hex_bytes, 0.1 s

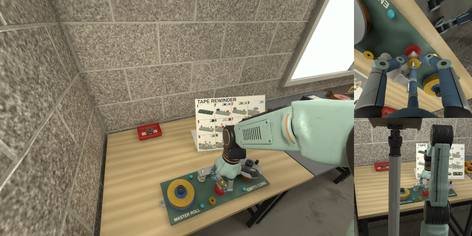R 188 548 312, 0 100 -1, -84 0 -55, 27, tips 0 -20 147, 20 11 147, -18 11 148. Base. Camera 619, 0 58 81, 100 0 0

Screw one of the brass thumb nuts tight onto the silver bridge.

8008008007FE7FDA04ED78008357DE79C7C57D08597C87D1800800800
